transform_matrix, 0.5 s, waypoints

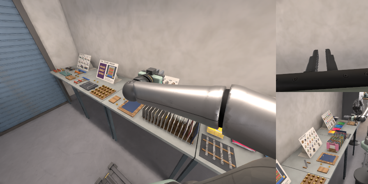R 456 -45 491, 71 -71 0, 71 71 -1, 16. Base. Head -9 34. Camera 20 137 675, 82 -12 -56, -15 -99 0
matrix: -0.006 0.707 0.707 0.456 -0.003 0.707 -0.707 -0.045 -1.000 -0.006 -0.002 0.491; gripper: 0.016
base: 0.000 0.000 0.000
head: -0.151 0.594

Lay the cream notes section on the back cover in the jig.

matrix: -0.005 0.707 0.707 0.456 -0.003 0.707 -0.707 -0.045 -1.000 -0.006 -0.001 0.362
